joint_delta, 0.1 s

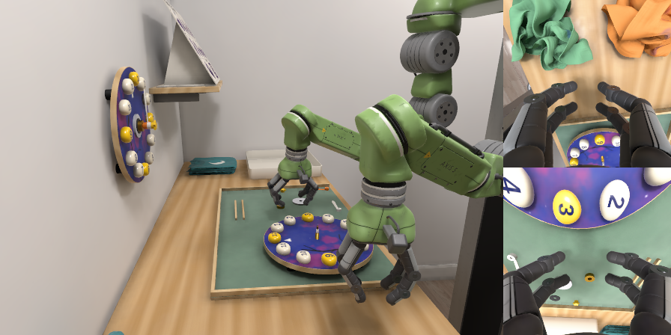R joints -14 -12 55 72 102 153 115, 475 -155 68, 3 -21 -98, 99 16 0, 57, tips 18 -39 140, 18 35 135, -18 34 135, -18 -35 135. L joints 22 -26 83 59 113 157 -100, 431 339 123, 0 0 -100, 98 -18 0, 29, tips 19 23 147, 18 -23 146, -18 -23 146, -18 22 146. Torso joints 699. Base. Camera 643 784 463, -5 -96 -29, -100 6 -2

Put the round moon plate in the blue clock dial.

R566454501549549480440496t500504494i500500499m500500499r500500499 L500500499500500500501499t500499500i500500500m500500500r500500500 B500500500
